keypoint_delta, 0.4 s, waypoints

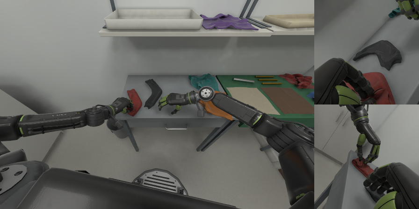R 55 475 355, -36 93 7, -91 -37 16, 62, tips 15 8 124, 21 85 126, 4 85 125, -13 86 121, -28 88 109. L -161 504 385, 18 92 35, -44 40 -80, 4, tips 15 -38 123, 21 -55 125, 4 -58 125, -13 -53 122, -28 -55 109. Base. Head 10 50. Camera 1305, 0 77 64, 100 0 0

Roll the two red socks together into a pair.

R500500500504501499496498500t500500500i500500500m500500500r500500500l500500500 L514493528474510448471523443t500498500i500501500m499501500r500502500l500502500 B500500500
